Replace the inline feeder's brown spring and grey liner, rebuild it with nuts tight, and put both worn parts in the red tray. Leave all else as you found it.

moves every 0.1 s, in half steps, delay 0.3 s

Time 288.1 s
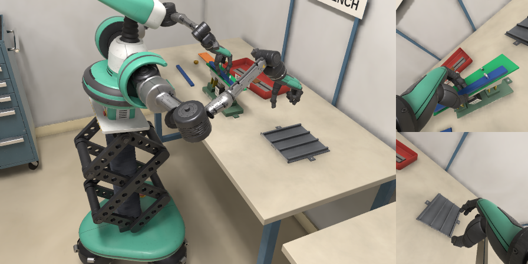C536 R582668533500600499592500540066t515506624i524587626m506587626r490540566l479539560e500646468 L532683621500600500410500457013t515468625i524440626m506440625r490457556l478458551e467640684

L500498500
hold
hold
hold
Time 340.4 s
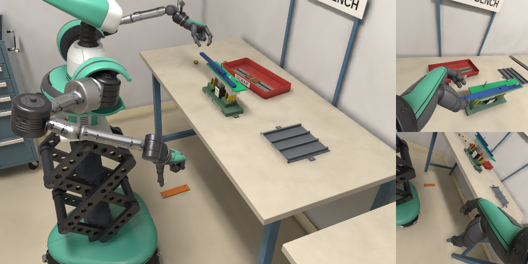C536 R480708478500600500544500590066t515506624i524587626m506587626r490540566l479539560e394633451 L511669668530567433409500459032t515477624i524430625m507430625r490460566l479461559e392656688

L489520528469500486500
L489520528470500488500
L489518528470500488500
L488520526470500488500e492526495
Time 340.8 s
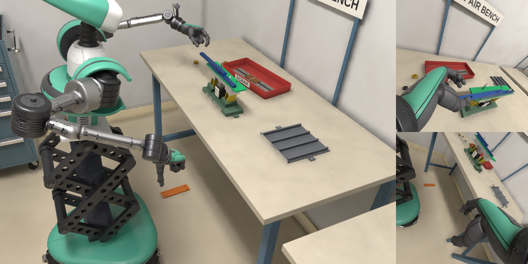C536 R481708478500600500544500590066t515506624i524587626m506587626r490540566l479539560e394633451 L508672673536548420409500459032t515477624i524430625m507430625r490460566l479461559e387661688

L489520523469500486500e495532491
L493526515469500486500e501548485
L498534505469500486500e507560478
L502534495474500488500e511558477
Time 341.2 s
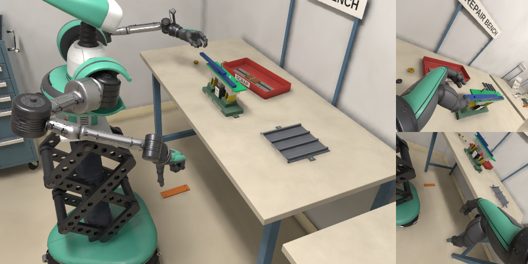C536 R481708478500600500544500590066t515506624i524587626m506587626r490540566l479539560e394633451 L506675678540527412409500459032t515477624i524430625m507430625r490460566l479461559e385667687

L504528492480500492500e509548479
L502518495487500494500e507534485
L500510496492500496500e507522489
L499504498e504512492
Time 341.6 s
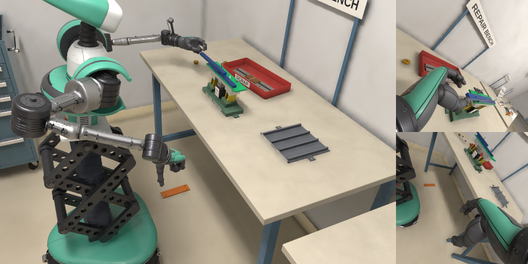C536 R481708478500600500544500590066t515506624i524587626m506587626r490540566l479539560e394633451 L506681679541506409409500459032t515477624i524430625m507430625r490460566l479461559e385678683

L500502500e501504497
hold
hold
hold
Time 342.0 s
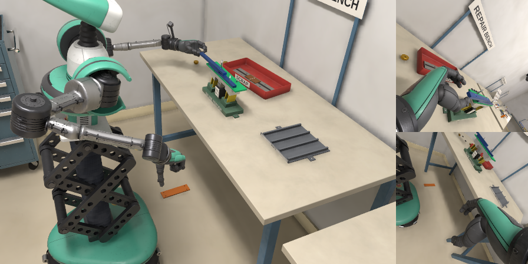C536 R481708478500600500544500590066t515506624i524587626m506587626r490540566l479539560e394633451 L506683678542501409409500458032t515477624i524430625m507430625r490460566l479461559e386683680

L502500489
L506500476498500501500
L508502469e502520489
L510500469e507528485
L512500468499500498500e507526485
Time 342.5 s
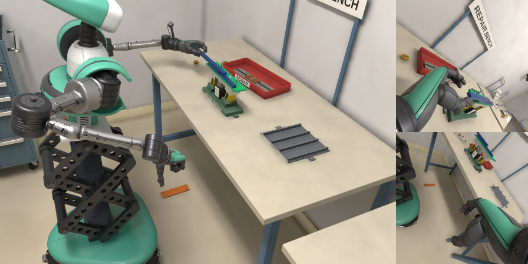C536 R481708478500600500544500590066t515506624i524587626m506587626r490540566l479539560e394633451 L506683678542501409409500458032t515477624i524430625m507430625r490460566l479461559e386683680

L514500469e509516490
L514500469
L514498469
L512498470
